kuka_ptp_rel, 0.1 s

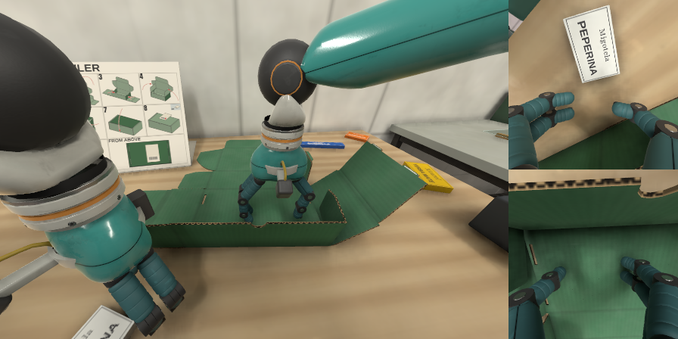R joints 85 35 -87 93 79 -72 -13, 429 -38 19, 0 1 -100, -2 100 1, 79, tips 0 -49 146, 12 48 147, -12 48 147. L joints 58 52 -68 129 62 -90 -38, 296 140 24, -1 1 -100, 57 82 0, 48, tips 0 33 130, 12 -32 131, -12 -32 131. Torso joints 476. Base. Head 0 33. Camera 195 0 270, 84 0 -54, 0 -100 0

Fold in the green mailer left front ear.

R: GRIP(82.1)
L: PTP_REL {A1 0.39, A2 -0.44, A3 0.11, A4 -1.80, A5 0.39, A6 0.39, A7 -0.93}
L: GRIP(48.1)
